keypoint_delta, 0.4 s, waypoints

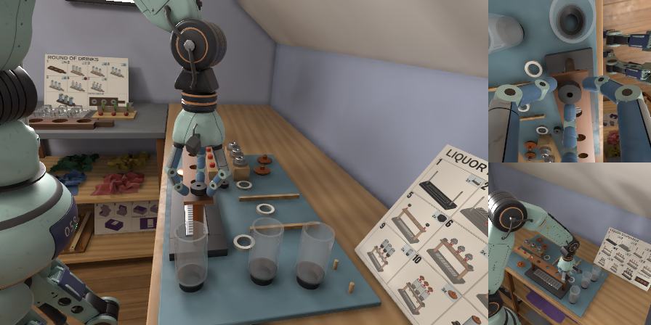R -69 275 494, 0 100 0, -89 0 46, 39, tips 0 -27 147, 24 14 146, -24 14 147. Base. Camera 449, 3 41 91, 100 -7 0

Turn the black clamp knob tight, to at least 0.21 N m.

R500500500481500498518500503t500507500i495497500m507496500 B499500500
